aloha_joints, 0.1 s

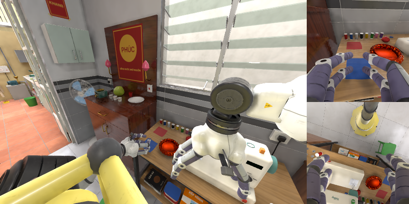R joints 112 3 -88 102 -68 88 155, 449 129 1071, 0 0 -100, -56 83 0, 202, tips 30 -117 235, 29 116 235, -29 116 235, -29 -116 235. L joints -41 25 28 142 -158 39 -73, 519 621 829, 92 12 -37, 13 -99 0, 34, tips 29 29 235, 29 -30 235, -29 -30 235, -29 30 235. Torso joints 600. Camera 130 70 1500, 60 69 -41, 76 -65 0
[-0.710, 0.437, 0.497, 2.470, -2.765, 0.686, -1.277, 0.17, 0.029, 0.029, 0.235, 0.029, -0.030, 0.235, -0.029, -0.030, 0.235, -0.029, 0.030, 0.235, 1.957, 0.045, -1.541, 1.783, -1.183, 1.533, 2.712, 1.00, 0.030, -0.117, 0.235, 0.029, 0.116, 0.235, -0.029, 0.116, 0.235, -0.029, -0.116, 0.235, 0.600]

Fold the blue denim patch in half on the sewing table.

[-0.708, 0.403, 0.493, 2.457, -2.745, 0.673, -1.327, 0.17, 0.029, 0.030, 0.235, 0.029, -0.030, 0.235, -0.029, -0.030, 0.235, -0.029, 0.030, 0.235, 1.956, 0.044, -1.543, 1.783, -1.185, 1.533, 2.713, 1.00, 0.030, -0.117, 0.235, 0.029, 0.116, 0.235, -0.029, 0.116, 0.235, -0.029, -0.116, 0.235, 0.601]
